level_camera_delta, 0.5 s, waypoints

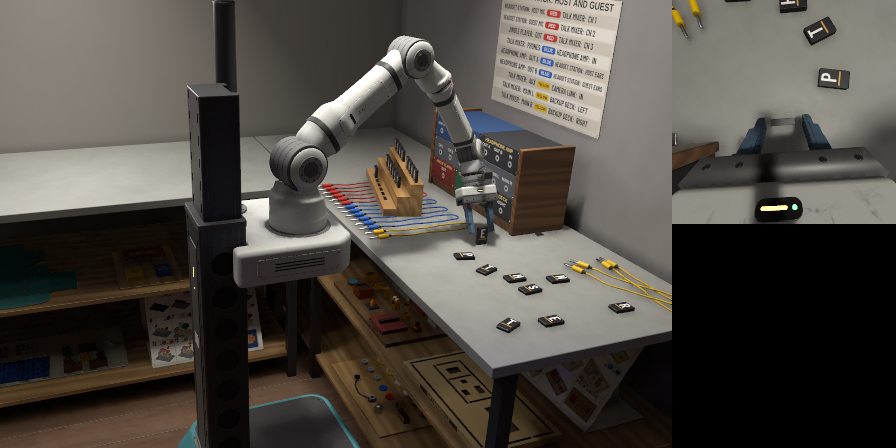R 437 750 1846, 15 88 -45, -94 -1 -34, 52. Base. Camera 796, 1 38 93, 100 -3 0

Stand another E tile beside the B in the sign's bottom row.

R505499491573499525500
